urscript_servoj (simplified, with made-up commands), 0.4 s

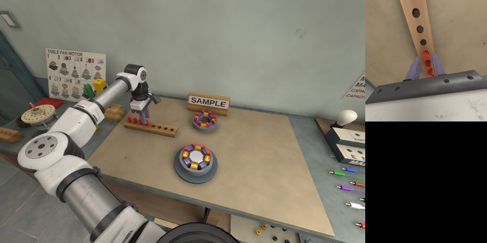R joints -75 96 86 83 85 95 82, 725 320 82, 0 0 -100, -100 0 0, 30. Torso joints 604. Base. Head 14 43. Camera 251 20 552, 71 18 -68, 24 -97 0
servoj([-1.3128, 1.6715, 1.5018, 1.4510, 1.4801, 1.6505, 1.4302])
rq_move(186)
set_torso([0.604])
set_base([0.000, 0.000, 0.0000])
set_head([0.2449, 0.7423])

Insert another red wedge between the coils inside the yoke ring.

servoj([-1.3134, 1.6593, 1.5128, 1.4550, 1.4904, 1.6375, 1.4217])
rq_move(255)
set_base([0.000, 0.000, -0.0001])
set_head([0.2438, 0.7423])
